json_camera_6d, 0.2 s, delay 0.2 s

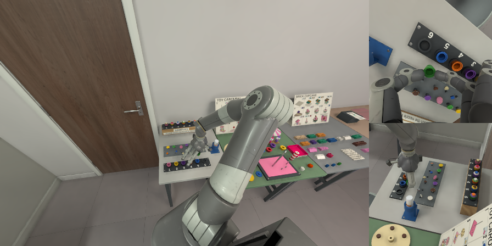R 100 224 908, -1 75 66, -80 40 -46, 20, tips 0 -25 158, 30 119 162, 0 19 160, -30 116 165. Camera 826, 0 -75 -66
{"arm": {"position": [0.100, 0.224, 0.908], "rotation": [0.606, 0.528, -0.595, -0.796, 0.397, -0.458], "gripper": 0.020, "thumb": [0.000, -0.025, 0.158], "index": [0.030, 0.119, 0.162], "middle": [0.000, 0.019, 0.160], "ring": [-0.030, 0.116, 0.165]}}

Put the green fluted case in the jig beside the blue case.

{"arm": {"position": [0.143, 0.266, 0.900], "rotation": [0.619, 0.516, -0.592, -0.785, 0.402, -0.472], "gripper": 0.005, "thumb": [0.000, -0.024, 0.158], "index": [0.030, 0.120, 0.162], "middle": [0.000, 0.016, 0.160], "ring": [-0.030, 0.116, 0.164]}}
